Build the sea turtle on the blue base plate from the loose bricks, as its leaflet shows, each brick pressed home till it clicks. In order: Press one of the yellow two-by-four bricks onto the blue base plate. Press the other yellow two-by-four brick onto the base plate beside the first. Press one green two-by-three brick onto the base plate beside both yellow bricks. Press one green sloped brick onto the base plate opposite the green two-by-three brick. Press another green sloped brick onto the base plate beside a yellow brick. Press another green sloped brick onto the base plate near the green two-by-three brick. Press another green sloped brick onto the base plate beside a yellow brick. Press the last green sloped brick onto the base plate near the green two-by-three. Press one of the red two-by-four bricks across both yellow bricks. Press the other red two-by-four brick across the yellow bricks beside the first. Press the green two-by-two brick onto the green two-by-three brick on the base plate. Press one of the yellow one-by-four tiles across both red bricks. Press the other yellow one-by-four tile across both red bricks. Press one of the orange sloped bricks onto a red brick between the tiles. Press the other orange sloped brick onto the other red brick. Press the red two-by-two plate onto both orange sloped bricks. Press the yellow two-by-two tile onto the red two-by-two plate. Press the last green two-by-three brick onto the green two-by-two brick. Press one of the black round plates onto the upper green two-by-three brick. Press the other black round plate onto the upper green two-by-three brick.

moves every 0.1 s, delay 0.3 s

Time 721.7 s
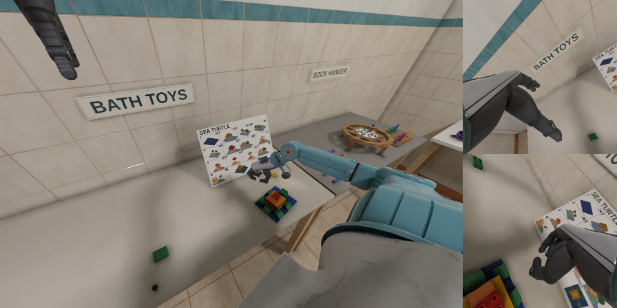C537 R529632370500600500409500541005t518532607i518562608m506543575e598573310 L437508316500600500563500422096t515512623i521394624m504394625e420503249

hold
hold
hold
hold
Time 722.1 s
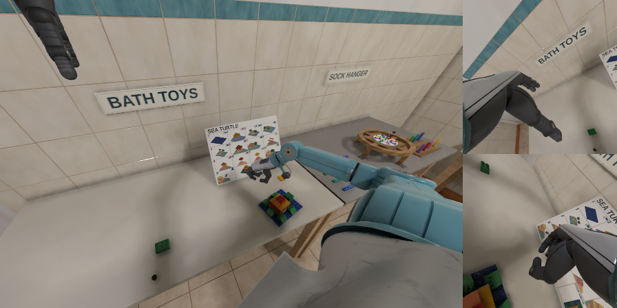C537 R529632370500600500409500541005t518532607i518562608m506543575e598573309 L437508316500600500563500423096t515512623i521394624m504394625e420503248

hold
hold
R501500501500501500500t500499500i500502500
R508501506500504500500t499492500i499507500
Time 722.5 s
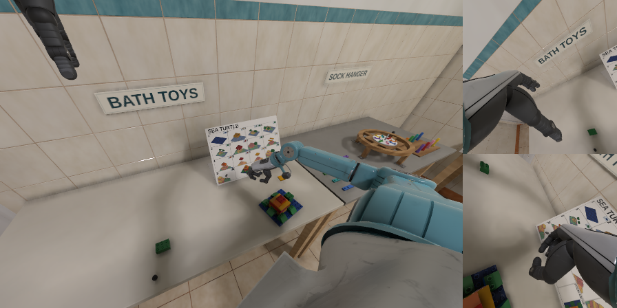C537 R529632370500600500409500541005t518532607i518562608m506543575e598573309 L437508316500600500563500423096t515512623i521394624m504394625e420503248

R518503512500509500500t499488501i498512500
R530506520500517500500t498488501i498511500
R539508527500523500500t499492501
R544509530500525500500t499496499
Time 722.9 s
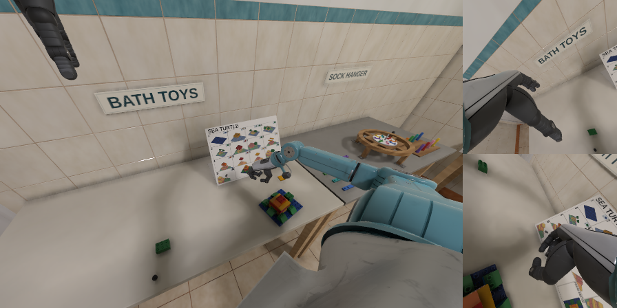C537 R530632371500600500410500543009t518530607i518565608m506543575e599573309 L437508316500600500563500423096t515512623i521394624m504394625e420503248

R545510531501525500500
R545511531501525499500
R543512530500525499500
R538514527500523499500
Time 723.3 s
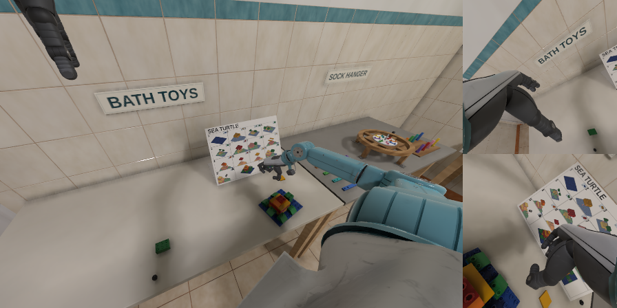C537 R546635381499600499427500568026t516518608i516575608m506543575e601574306 L437508316500600500563500423096t515512623i521394624m504394625e420503248

R531516522501519499500
R520514514501512499500
R509511507
R503506503500501500500
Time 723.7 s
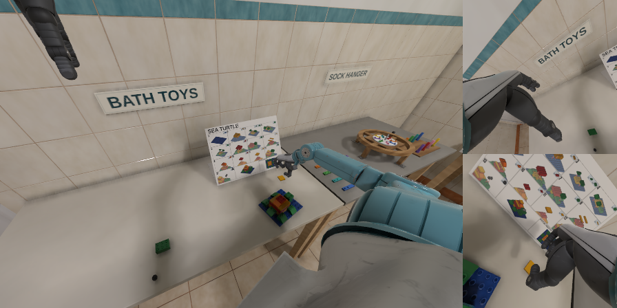C537 R564641394500600499456501590027t516518607i516576608m506543575e598576307 L437508316500600500563500423096t515512623i521394624m504394625e420503248

R501502501
hold
hold
hold
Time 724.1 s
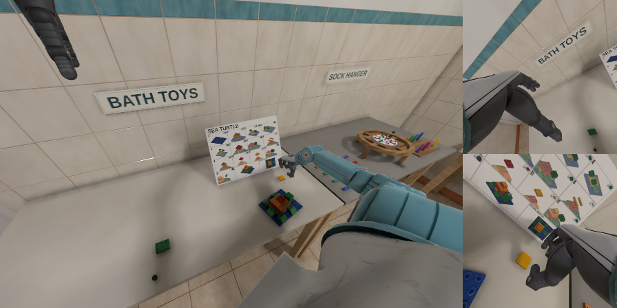C537 R570645398500600500466500594027t516518607i516576608m506543575e595579309 L437508316500600500563500423096t515512623i521394624m504394625e420503248

R498508500
R496516500501501500500
R496521499
R497522499500501499500
R498520499500501499500
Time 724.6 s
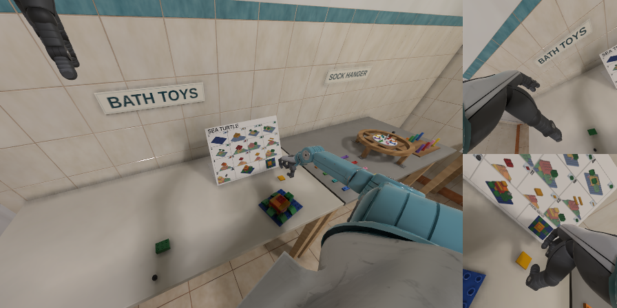C537 R570647398500600500466500594027t516518607i516576608m506543575e595579309 L437508316500600500563500423096t515512623i521394624m504394625e420503249

R499515500
R500511500
R500507501
R500504500
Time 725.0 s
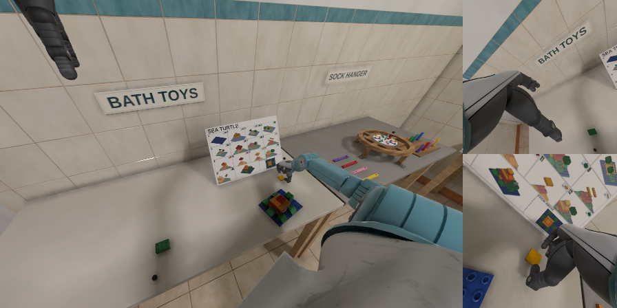C537 R568656398501600500468500595027t516518607i516576608m506543575e591584309 L437508316500600500563500423096t515512623i521394624m504394625e420503248

hold
Ri500501500
hold
Ri500502501
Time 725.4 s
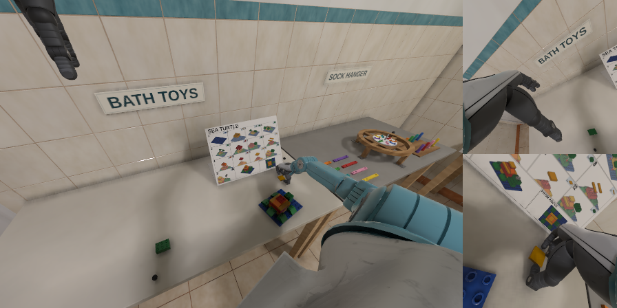C537 R568659398501600501468499595026t516518606i516575607m506543575e589586309 L437508316500600500563500423096t515512623i521394624m504394625e420503249

R500502499t501500500
R500501499t501503500i500498501
Rt501505500i500496501
Ri500495500
Ri500495500
Ri501495500
Rt500501500i501495500
Rt500503500i500495500
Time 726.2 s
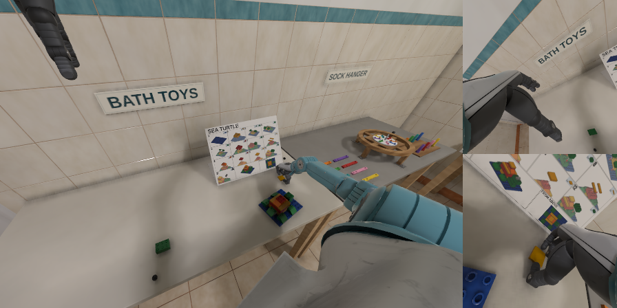C537 R568659398500600501468499595021t517522606i517572608m506543575e589586309 L437508316500600500563500423096t515512623i521394624m504394625e420503248

Rt500499500i499500500
Rt500501499i500499499m500500499
Rt500503499i500497499m500500497
Rt500504499
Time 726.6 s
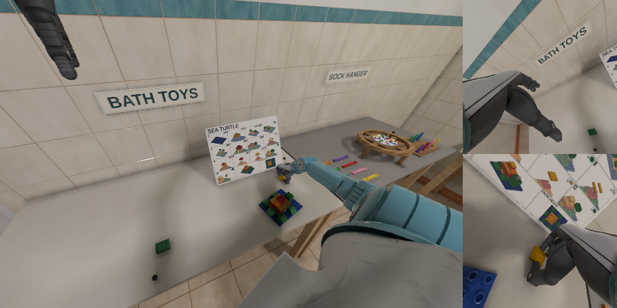C537 R568659398501600500468500595017t517523606i517567607m506543574e589586309 L437508316500600500563500423096t515512623i521394624m504394625e420503249

R500497500t501505499i501495499m500500497
R500494500m500500497
R500491501i501494498m500500497
R500490501m500500497
R500488501
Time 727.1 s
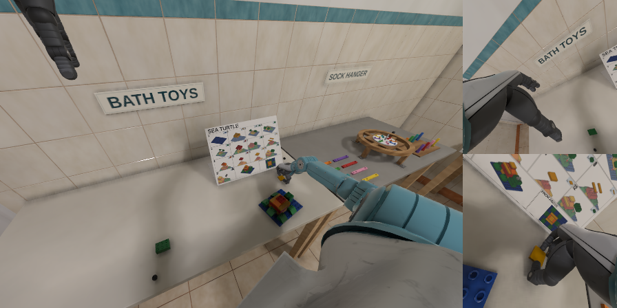C537 R568658398501600500468500595016t517525606i517567607m506544571e589586309 L437508316500600500563500423096t515512623i521394624m504394625e420503248

R501488500m500500497
R500490500
R500493500t499504498m500500497
R500496500
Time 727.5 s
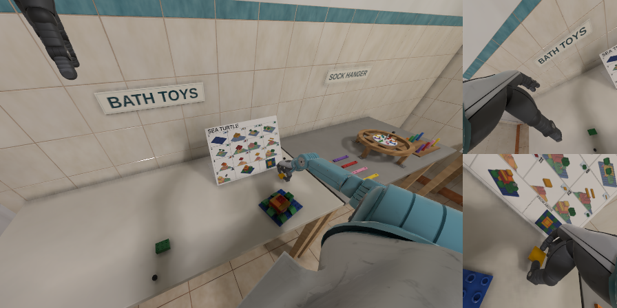C537 R568654398501600500468500595016t518525607i517567608m506544568e591584309 L437508316500600500563500423096t515512623i521394624m504394625e420503248

hold
Rm500501498
hold
hold
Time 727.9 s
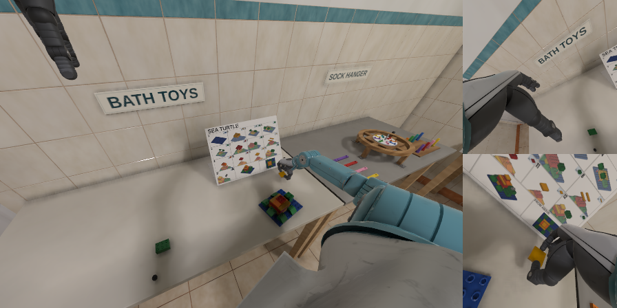C537 R568651398501600500468500595016t517525607i517567608m506544564e593582308 L437508316500600500563500423096t515512623i521394624m504394625e420503248

R499490496500500501500
R497479490500499501500
R492473475499495502500
R486471460498492504500
R483476451498490504500
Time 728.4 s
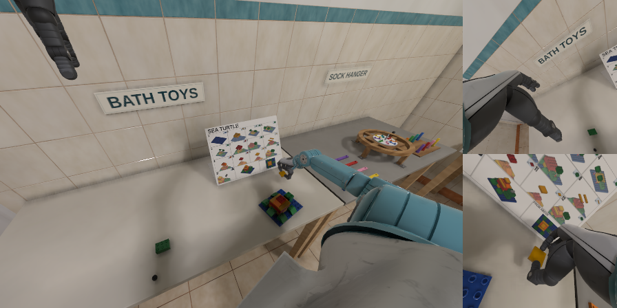C537 R568648396500600500468499595016t517525607i517567608m506545563e594581308 L437508316500600500563500423096t515512623i521394624m504394625e420503248

R482482447498489505500
R482487445497489505500
R482491445496489505500
R483496449496490504500
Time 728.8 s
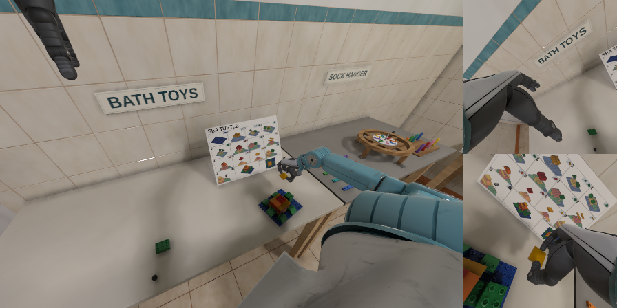C537 R562637379495600499457499590016t517525607i517567608m506545563e605575297 L437508316500600500563500423096t515512623i521394624m504394625e420503249

R486501457497491504500
R490506472498494503500
R495509486
R498506494
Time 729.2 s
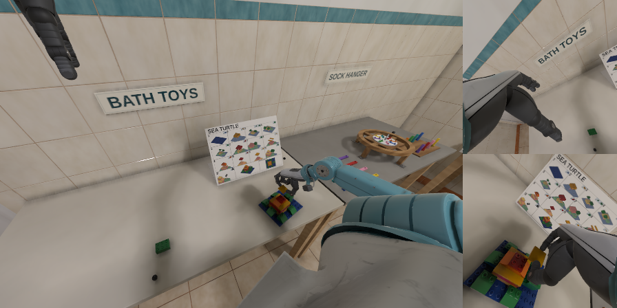C537 R554634356490599493443500582016t517525607i517567608m506545563e611575282 L437508316500600500563500423096t515512623i521394624m504394625e420503249

R499502498
hold
hold
hold
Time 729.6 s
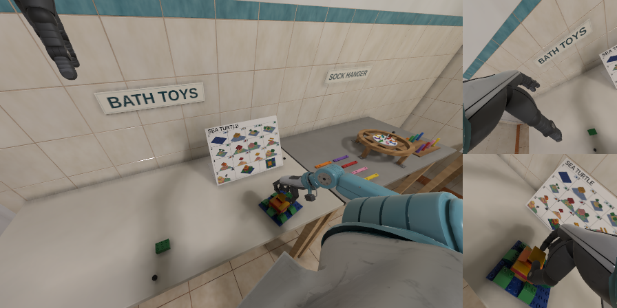C537 R552636350488599492441500580016t517525607i517567608m506545563e611576276 L437508316500600500563500423096t515512623i521394624m504394625e420503248

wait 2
R501506504501500499500
R501510506
R501509504501501499500
R501505501
R500502499
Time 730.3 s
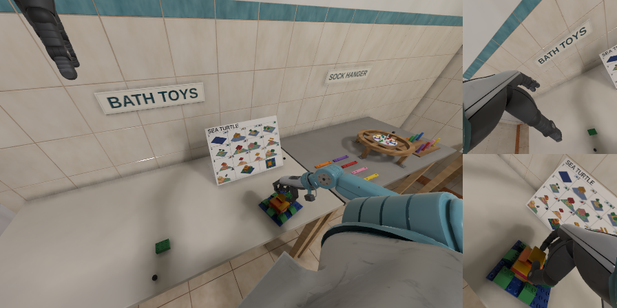C537 R552637351489599492441500580016t517525607i517567608m506545563e611576277 L437508316500600500563500423096t515512623i521394624m504394625e420503249

hold
R500503500
R501503501
R500503501
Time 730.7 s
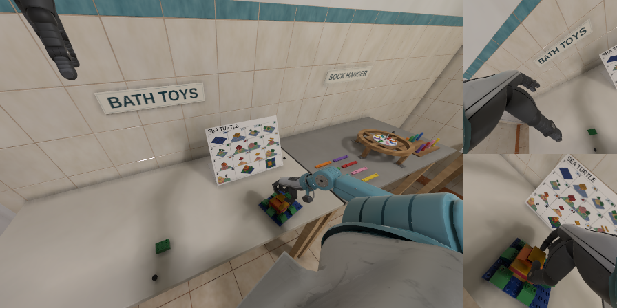C537 R553639352490599493441499581016t517525606i517567608m506545563e610577278 L437508316500600500563500423096t515512623i521394624m504394625e420503249

R499503501
hold
R501502501
hold
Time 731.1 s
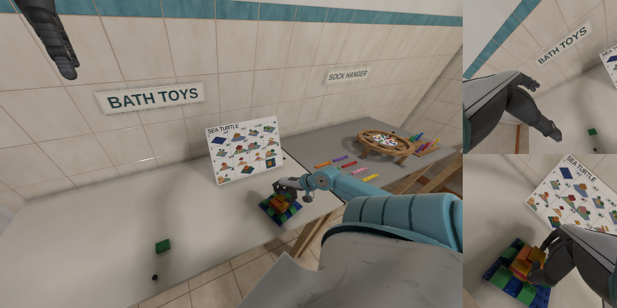C537 R553640352490599493441500581016t517525606i517568608m506545563e610577278 L437508316500600500563500423096t515512623i521394624m504394625e420503249

R501503500
hold
hold
R501501499
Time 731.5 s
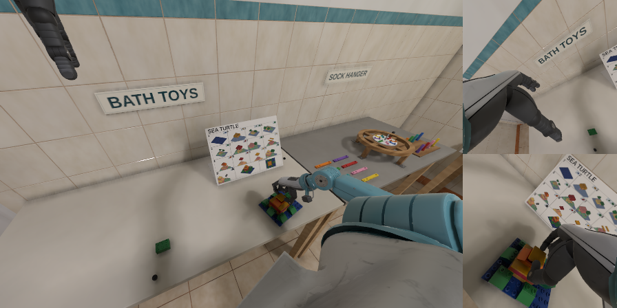C537 R553640353489599493441499581016t518525606i517568608m506545563e610577278 L437508316500600500563500423096t515512623i521394624m504394625e420503249

R501500498
R501500498
R501500498
hold
R500500501
hold
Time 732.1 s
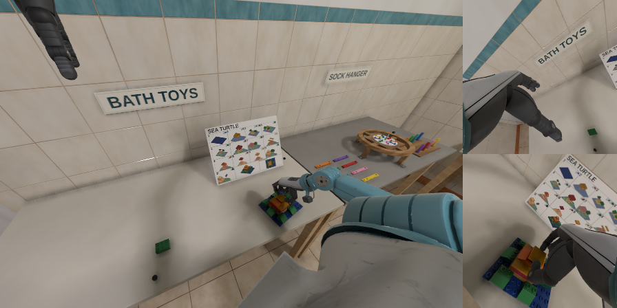C537 R553640352490599493441500581016t517525606i517567608m506545563e610577277 L437508316500600500563500423096t515512623i521394624m504394625e420503248

R499500501
hold
R499500500
hold
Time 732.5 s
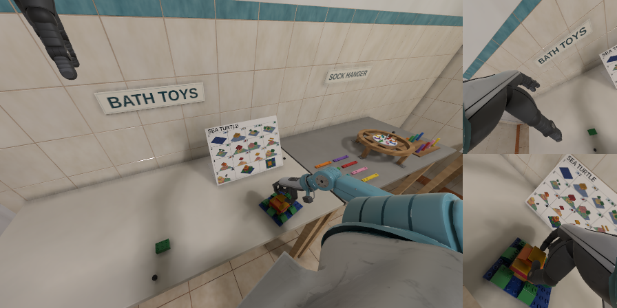C537 R553640352490599493441500581016t517525607i517567608m506545563e610577277 L437508316500600500563500423096t515512623i521394624m504394625e420503249

R500501500
hold
hold
hold
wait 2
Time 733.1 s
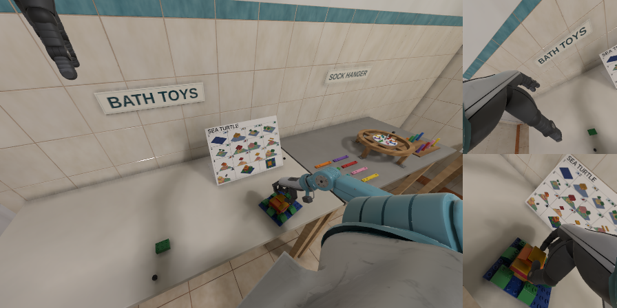C537 R553640352490599493441500581016t517525607i517567608m506545563e610577277 L437508316500600500563500423096t515512623i521394624m504394625e420503249

Rt499502499i500496499
Rt500500501i500499500
Rt500499500i500501500
Rt500498500i500502500
Rt500498500i500502500
hold
Rt500498500i500503500
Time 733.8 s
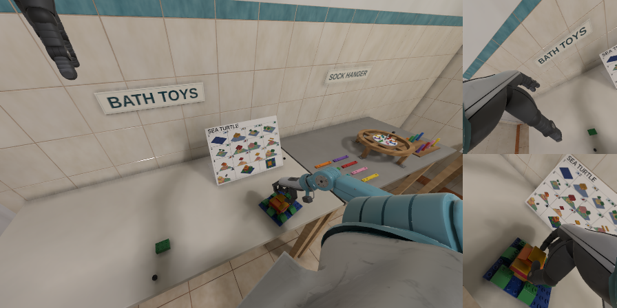C537 R553640352490599493441500581017t517525607i517568608m506545563e610577277 L437508316500600500563500423096t515512623i521394624m504394625e420503248

Rm500499505
Rm500499506
Rm500500507
R500497500m500500506
R500491500t499500500m500500505
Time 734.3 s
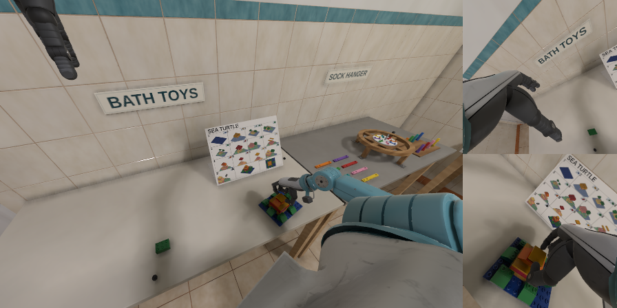C537 R553640352490599493441500581021t517522607i517572608m506544565e610577277 L437508316500600500563500423096t515512623i521394624m504394625e420503248

R500491499502499497500t500506500i500494500m500500504
R499496499506499491500t501512500i501488500
R499499500507500491500i501489500
R499499500503500495500t501508500i501494500
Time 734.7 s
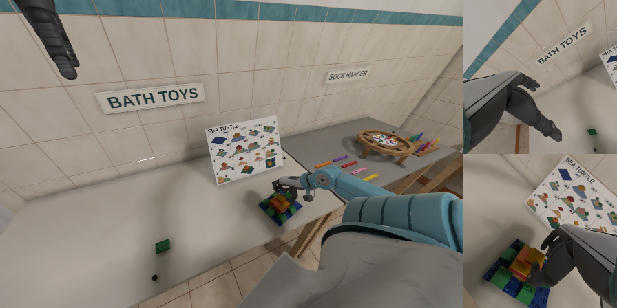C537 R553638352490599493441499581021t517522607i517572608m506544573e611577277 L437508316500600500563500423096t515512623i521394624m504394625e420503248

R500500500t499497499i500499499
R500501500t499496498i500497498m500500498
Rt500497500i500499500m499500500
Rt500502500m500500501
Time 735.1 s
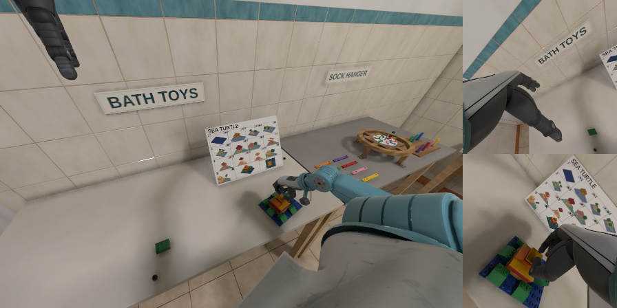C537 R553637352500600500441500580004t518534607i518561608m506544574e610577276 L437508316500600500563500423096t515512623i521394624m504394625e420503249

R500501500t500503501m500500501
R500504500t500501500i500499500
R500507500t500502499i500497499m500500499
R500509500t500502500i500499500m500501500
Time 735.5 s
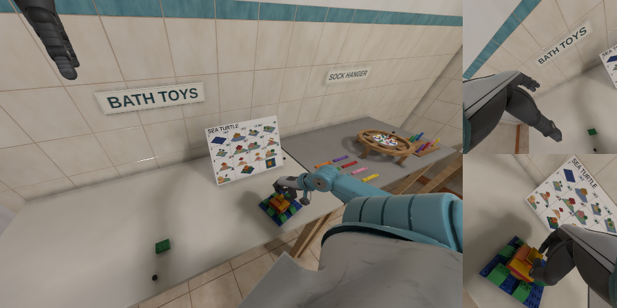C537 R553637352500600500441500580006t517531606i518560608m506543574e610577277 L437508316500600500563500423096t515512623i521394624m504394625e420503249

R500511500t500501499i500499499m500501500
R501514499t501503499i501498499m500500498
R501513499t501503499i501497499m500500497
Rt501503500i500498501m500500497
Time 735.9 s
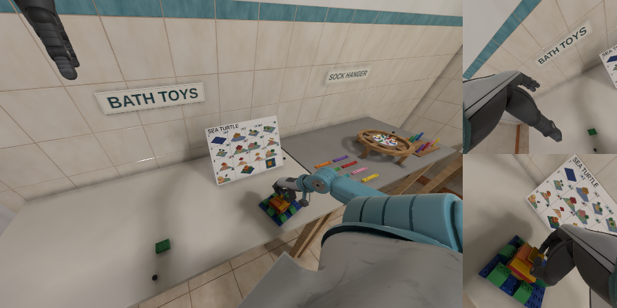C537 R553640352500600500440500580002t517534605i518558607m506544574e610578277 L437508316500600500563500423096t515512623i521394624m504394625e420503249

Rm500500497
R502511496m500500497
hold
R502508496t500499502i499501503
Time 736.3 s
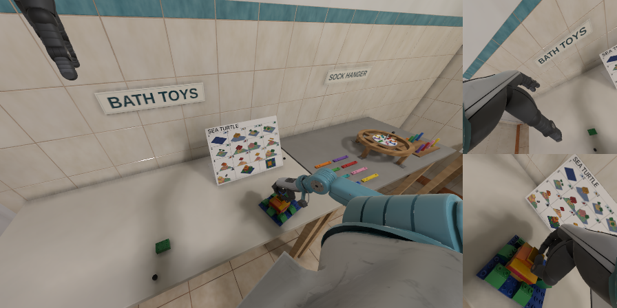C537 R552640353499600501441499580000t518537603i519555604m506544571e610579277 L437508316500600500563500423096t515512623i521394624m504394625e420503249

R502504496t500497502i499503503m500500502
R502500496499500499500t500494504i499506504
R502497497t500494502i499507503m500500502
R501493498t500495502i499506503m500500502
R500490500m500500502
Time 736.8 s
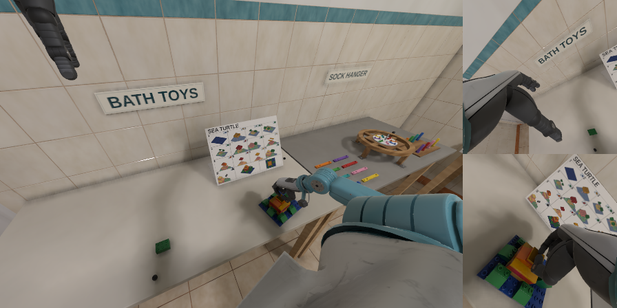C537 R552640353500600500441499580000t518536604i519557605m506544569e610579277 L437508316500600500563500423096t515512623i521394624m504394625e420503248

R500491500t500499500i500501500m500500502
R500493500m500500502
hold
Ri500499500m500500502
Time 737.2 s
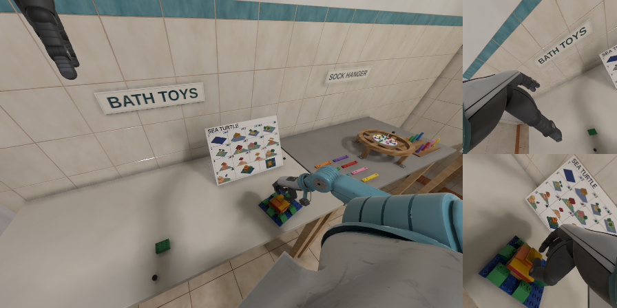C537 R553637352500600500441500580008t518531607i518563608m506544572e610578276 L437508316500600500563500423096t515512623i521394624m504394625e420503248

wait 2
Rt500500501i499501502
Rt500493509i499510511m499501509
Rt501481517i500524517m498512533
Rt501465516i503535513m497540547
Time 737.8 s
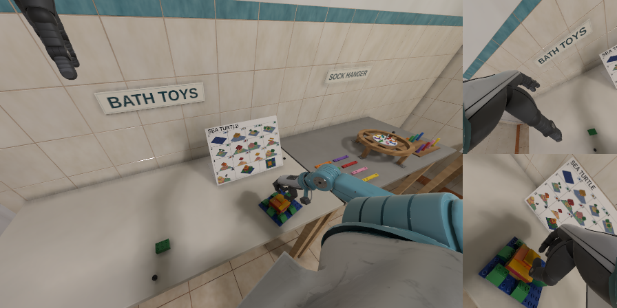C537 R553636352500600500441500580007t518531606i518563608m506544574e611577276 L437508316500600500563500423096t515512623i521394624m504394625e420503248

Rt498466508i504531505m501560538
Rt497477500i506517499m502544516
Rt497490498i504506499m502525502
Rm501510500
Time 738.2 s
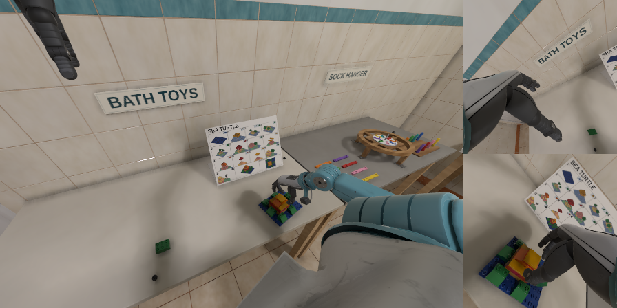C537 R553636352500600500441500580062t519504625i518594626m504567618e611577276 L437508316500600500563500423096t515512623i521394624m504394625e420503248

Ri501503499m500506500
Rt500499500
hold
R496495499t500505502i500494501m500495500
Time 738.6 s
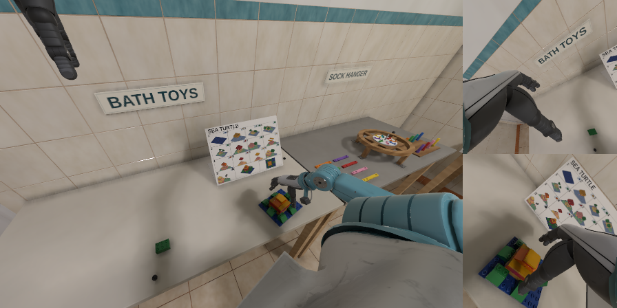C537 R553636352500600500441500580096t515488623i523604625m506605626e611577276 L437508316500600500563500423096t515512623i521394624m504394625e420503248

R490486496t500511502i500489501m500489500
R475480491500501500500t500513501i500490500m500488500
R456480484500503500500t500511500i501494499m500488500
R444483480500504500500t500509500i501493499m500488500e486516523
R440486478500504500500t500511500i500490500m500488500e480519531
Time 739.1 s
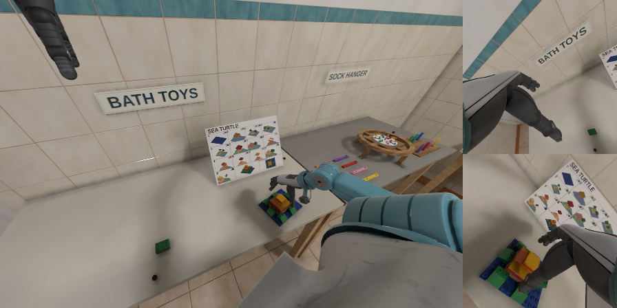C537 R551633351500600500441500580091t515493624i523598627m506601625e611577276 L437508316500600500563500423096t515512623i521394624m504394625e420503248

R439490477500503500500t500511500i500490500m500488500e470524535
R438492477499503501500t500510500i500490500m500495500e459531535
R438495477499503501500t500502500i500496500m500495500e447538529
R437497477500503501500t500502500i500496500
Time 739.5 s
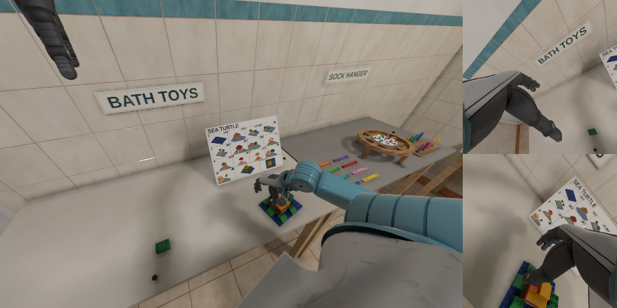C537 R529625343501600500445500583064t515507625i524586626m506585625e605584285 L437508316500600500563500423096t515512623i521394624m504394625e420503248

R437497477500503500500t500500499m500499500
R437498476499503500500t500505499i500496499m500498499
R437500476500503500500t499500500i500499500m500499500
R437502477500503501500t500501500i500501500
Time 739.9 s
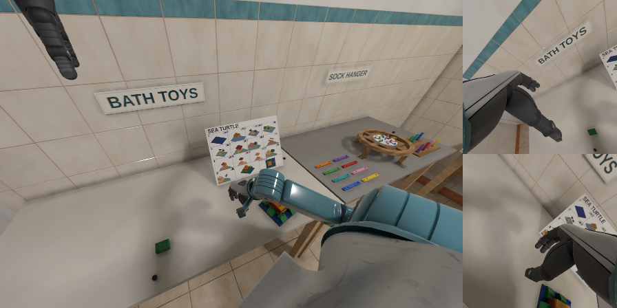C537 R502623333500600500449500586049t515514625i524578626m506577625e582599298 L437508316500600500563500423096t515512623i521394624m504394625e420503248

R438504477500503501500m500501500
R438506476500503500500
R439510477500503500500e444498487
R440516478500503501500e450495486
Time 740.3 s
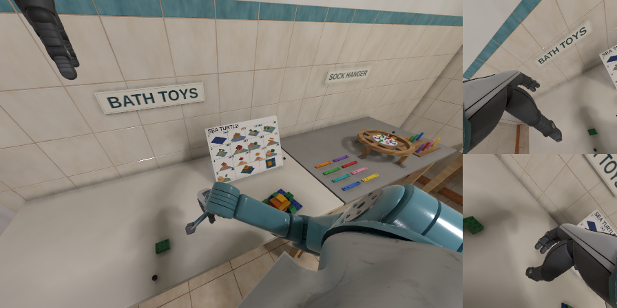C537 R475623323500600500454500589045t515516624i524576626m506576625e550610299 L437508316500600500563500423096t515512623i521394624m504394625e420503248

R447522480500502501500
R458529484500502501500
R473529490e486495497
R488523496e497496506
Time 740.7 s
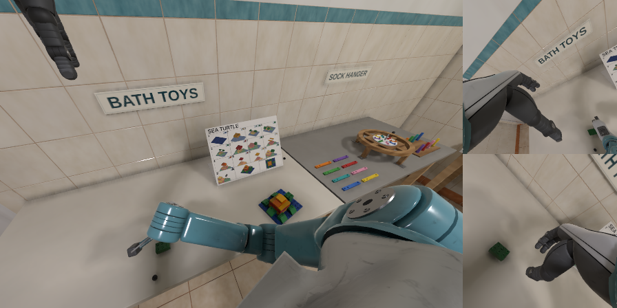C537 R448627313501600500458500591045t515517624i524577626m506577625e525610293 L437508316500600500563500423096t515512623i521394624m504394625e420503249

R498515500499500501500
R501508500
hold
hold
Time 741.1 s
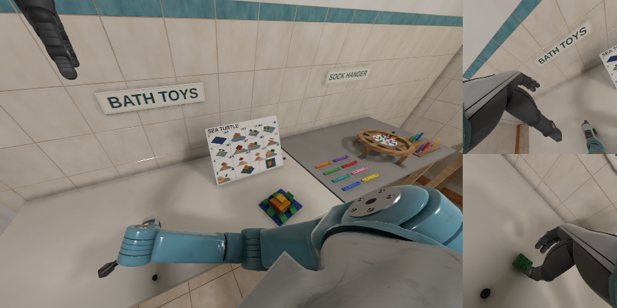C537 R435638309500600501460499592045t515517624i524577626m506577625e516607291 L437508316500600500563500423096t515512623i521394624m504394625e420503249

hold
hold
R500507502
R500515503
R500521503500501500500
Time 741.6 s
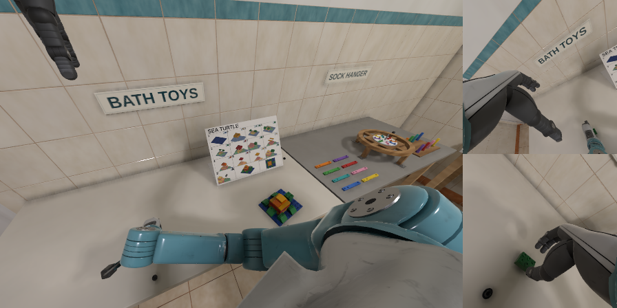C537 R435640308500600500460500592045t515517624i524577626m506577625e517608290 L437508316500600500563500423096t515512623i521394624m504394625e420503248

R500523503
R500518502
R500512500t500503500i500497500m500498500
R500507500t500504500i500495500m500496500
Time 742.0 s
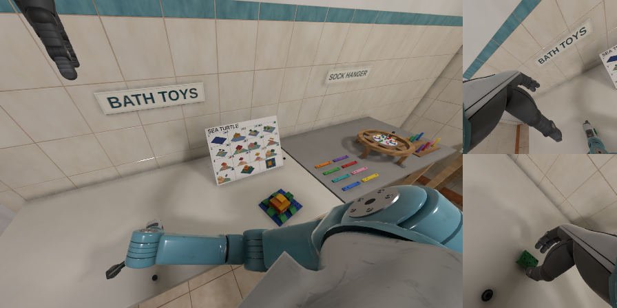C537 R435646309500600500461500592045t515517624i524577626m506577625e518608290 L437508316500600500563500423096t515512623i521394624m504394625e420503248

R500503500t500504500m500496500
Rt500507499i500497499
Rt500501500i500499500
Rt500503500i500495500m500496500
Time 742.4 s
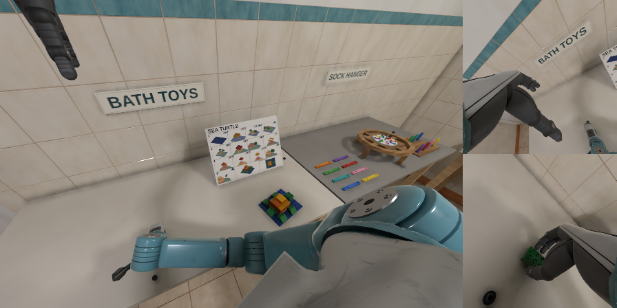C537 R435652310500600500461500592041t515519624i524574626m506575625e518609289 L437508316500600500563500423096t515512623i521394624m504394625e420503248

Rt500502500i500496500
Rt500503500i500495500m500496500
Rt500499500i500499500m500496500
Rm500496500
